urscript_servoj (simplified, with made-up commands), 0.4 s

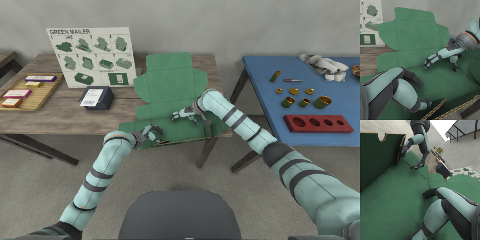R joints 47 23 -37 83 87 -80 -16, 499 -22 786, 1 3 -100, 18 98 3, 81, tips 13 -22 97, 18 100 98, 4 101 99. L joints 5 19 -19 125 49 -79 81, 402 80 818, -1 -72 -70, -97 -16 17, 33, tips 13 -17 104, 17 -63 105, 3 -63 105. Torso joints 228. Base. Head 0 48. Camera 139 0 1340, 56 0 -83, 0 -100 0
right: servoj([0.8116, 0.4092, -0.6472, 1.4489, 1.5168, -1.3914, -0.2732])
right: rq_move(0)
right: set_thumb([0.013, -0.022, 0.097])
right: set_index([0.018, 0.100, 0.098])
right: set_middle([0.004, 0.101, 0.099])
left: servoj([0.0950, 0.3307, -0.3278, 2.1896, 0.8477, -1.3819, 1.4218])
left: rq_move(152)
left: set_thumb([0.013, -0.017, 0.104])
left: set_index([0.017, -0.063, 0.105])
left: set_middle([0.003, -0.063, 0.105])
set_torso([0.228])
set_base([0.000, 0.000, 0.0000])
set_head([-0.0002, 0.8369])

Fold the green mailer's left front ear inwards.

right: servoj([0.8108, 0.4011, -0.6522, 1.4241, 1.5083, -1.3868, -0.2826])
right: set_thumb([0.012, -0.019, 0.099])
right: set_index([0.018, 0.099, 0.097])
right: set_middle([0.001, 0.099, 0.100])
left: servoj([0.1230, 0.4408, -0.2118, 2.1890, 1.0277, -1.3995, 1.3983])
left: rq_move(145)
left: set_thumb([0.013, -0.015, 0.104])
